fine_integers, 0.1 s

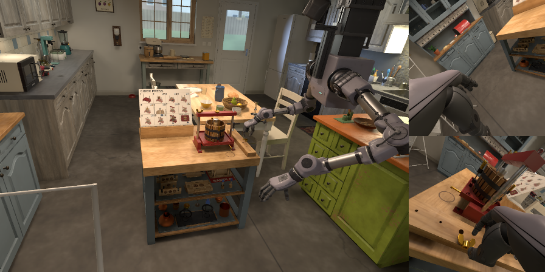R 365 -425 829, 3 2 -100, 98 17 4, 14, tips 15 27 124, 22 67 126, 5 44 74, -11 40 66, -27 37 60. L 331 482 950, 0 0 -100, -100 0 0, 96, tips 15 12 123, 26 -105 124, 5 -106 125, -16 -106 122, -40 -102 103. Base. Camera 627 1383 1653, 4 -90 -43, -99 -8 7
36522,-42454,82896,20095,23942,538,1359,1497,2651,12383,2220,6655,12585,500,4364,7450,-1131,4020,6631,-2701,3750,6000,33110,48211,95049,22203,-22217,4,9600,1502,1198,12309,2592,-10543,12444,500,-10619,12530,-1612,-10633,12169,-3972,-10202,10318,0,0,0

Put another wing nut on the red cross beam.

36622,-42354,81896,20096,23942,538,1349,1484,2639,12381,2214,6631,12577,500,4294,7395,-1136,4023,6603,-2702,3753,5960,33122,48233,95060,22204,-22218,4,9600,1501,1195,12310,2592,-10541,12444,500,-10617,12531,-1612,-10632,12169,-3972,-10201,10319,3,3,0
